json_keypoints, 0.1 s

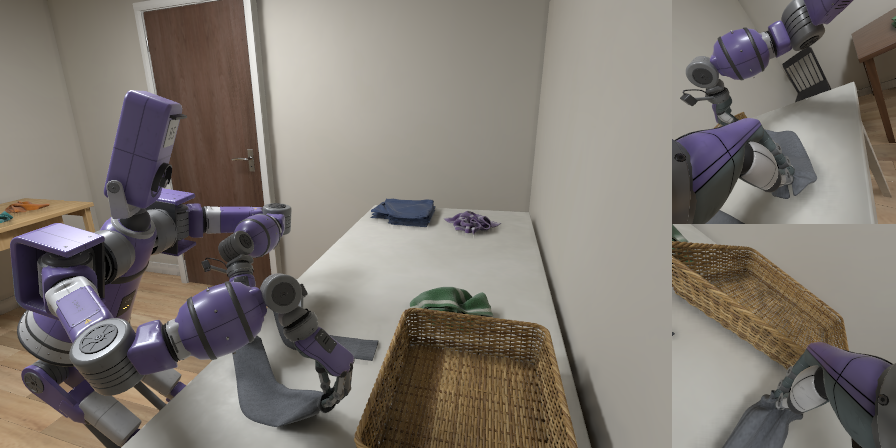R 668 -217 857, -12 1 -99, 98 -13 -12, 0, tips 14 41 125, 21 50 125, 4 51 127, -13 47 122. L 410 -55 857, 9 -15 -98, -50 85 -17, 0, tips 15 -42 124, 21 -49 125, 5 -50 127, -12 -47 122. Base. Camera 849 -836 1393, -23 93 -30, 97 23 -5
{"right": {"points": [682.1, -218.1, 976.0, 657.9, -215.4, 858.0, 677.6, -218.0, 855.6], "thumb": [13.5, 40.9, 125.1], "index": [21.2, 50.0, 125.4], "middle": [4.0, 50.9, 126.7], "ring": [-12.7, 46.7, 122.0]}, "left": {"points": [398.8, -37.7, 975.6, 404.7, -46.9, 855.7, 414.8, -63.9, 859.2], "thumb": [15.0, -41.8, 124.3], "index": [21.4, -49.4, 125.4], "middle": [4.8, -49.5, 126.7], "ring": [-12.5, -47.3, 121.7]}, "base": [0.0, 0.0, 0.000]}

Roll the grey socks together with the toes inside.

{"right": {"points": [682.1, -218.0, 975.9, 657.9, -215.4, 858.0, 677.6, -218.0, 855.6], "thumb": [20.8, 83.5, 100.8], "index": [18.8, 27.8, 113.9], "middle": [4.9, 36.4, 118.3], "ring": [-12.7, 46.6, 122.0]}, "left": {"thumb": [20.6, -81.2, 100.6], "index": [18.3, -25.7, 112.4], "middle": [5.0, -34.2, 117.9]}, "base": [0.0, 1.7, 0.000]}
